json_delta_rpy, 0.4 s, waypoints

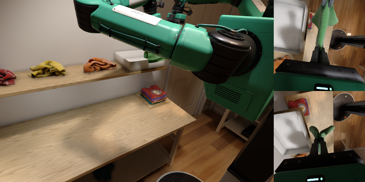R 535 -76 636, 0 12 -99, -100 5 1, 8. L 542 68 632, -2 -30 -95, -100 6 0, 9. Base. Camera -94 636 757, 69 -52 -51, -57 -82 7

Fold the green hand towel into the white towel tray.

{"right": {"position": {"x": 0.0, "y": -2.3, "z": 0.1}, "rotation": {"roll": 0.1, "pitch": 0.0, "yaw": -0.2}, "grip": 0.04}, "left": {"position": {"x": -0.2, "y": -2.1, "z": 0.4}, "rotation": {"roll": 0.1, "pitch": 0.0, "yaw": -0.3}, "grip": 0.04}, "base": {"forward": 0.0, "left": -0.3, "turn_left": 0.0}}
